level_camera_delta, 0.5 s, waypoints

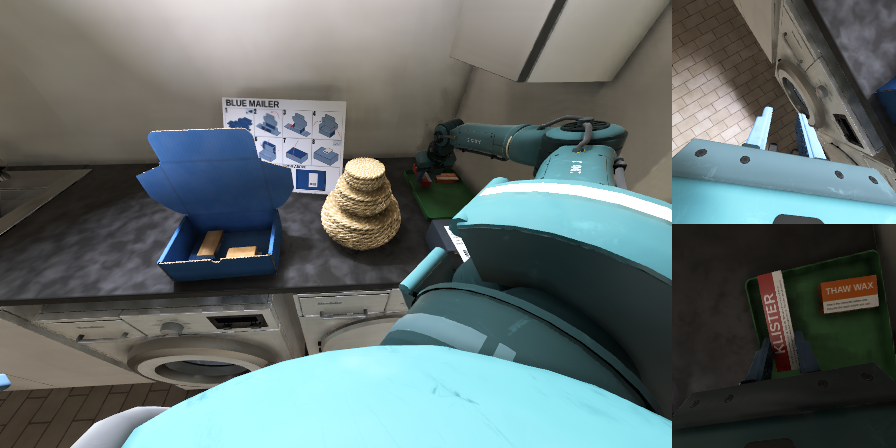R 313 433 683, 4 92 39, 100 -7 5, 29. L -465 357 50, -32 90 29, 66 -1 75, 33. Base. Head -43 44. Camera 482, 0 69 72, 100 0 0

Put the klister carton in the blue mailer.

R404369420527509505472 L500500500 B500500500
